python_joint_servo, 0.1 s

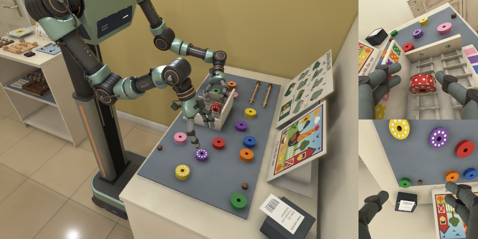R joints 19 -7 103 -9 -96 -89, 592 -209 216, 44 -3 -90, 5 100 -1, 92, tips 0 -57 146, 12 51 147, -12 51 147. L joints 12 16 69 80 -79 -35, 526 161 101, 22 -87 -45, -89 1 -46, 55, tips 0 37 145, 12 -35 146, -12 -36 147. Torso joints 907. Base. Camera 755 -772 782, -31 69 -66, 91 41 0
right.servo_j([0.331, -0.124, 1.799, -0.152, -1.668, -1.561])
right.gripper.move(0.092)
right.move_thumb(0.000, -0.057, 0.146)
right.move_index(0.012, 0.051, 0.147)
right.move_middle(-0.012, 0.051, 0.147)
left.servo_j([0.217, 0.274, 1.196, 1.394, -1.372, -0.606])
left.gripper.move(0.055)
left.move_thumb(0.000, 0.037, 0.145)
left.move_index(0.012, -0.035, 0.146)
left.move_middle(-0.012, -0.036, 0.147)
torso.move(0.907)
base.move(0.000, 0.000, 0.000)

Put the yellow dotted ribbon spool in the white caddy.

right.servo_j([0.082, -0.117, 1.924, -0.149, -1.320, -1.521])
right.gripper.move(0.075)
right.move_thumb(0.000, -0.049, 0.146)
right.move_index(0.012, 0.042, 0.146)
right.move_middle(-0.012, 0.042, 0.146)
left.servo_j([0.218, 0.275, 1.202, 1.395, -1.375, -0.599])
left.move_thumb(0.000, 0.036, 0.145)
